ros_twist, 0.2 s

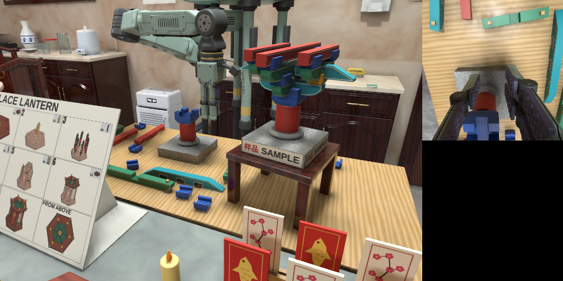R 505 353 164, 0 0 -100, 94 34 0, 33. Base. Camera 1069 962 421, -62 -68 -39, -73 68 -2

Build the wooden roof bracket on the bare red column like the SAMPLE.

twist: {linear: {x: -0.011, y: 0.048, z: -0.034}, angular: {x: 0.00, y: 0.00, z: -0.67}}
gripper: {position: 0.033}
cmd_vel: {linear: {x: 0.000, y: 0.000}, angular: {z: 0.00}}
